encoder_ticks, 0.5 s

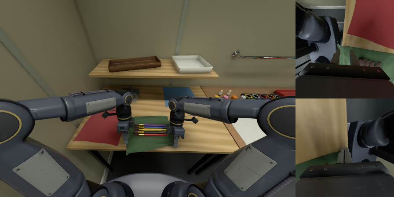R joints -8 19 11 114 -11 81 -60, 279 -144 20, -47 0 -88, -88 0 47, 2. L joints -14 18 12 109 -10 83 -55, 296 110 53, -38 0 -92, 92 0 -38, 30. Torso joints 310. Base. Head 0 42. Camera 55 0 550, 74 0 -67, 0 -100 0
1952,2264,2169,3345,1924,2968,1360,2,1886,2250,2190,3290,1934,2991,1422,30,310,0,0,2048,2047,2527

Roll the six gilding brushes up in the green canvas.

1952,2264,2168,3345,1924,2968,1360,4,1877,2246,2185,3245,1857,2923,1427,30,310,0,0,2048,2047,2528
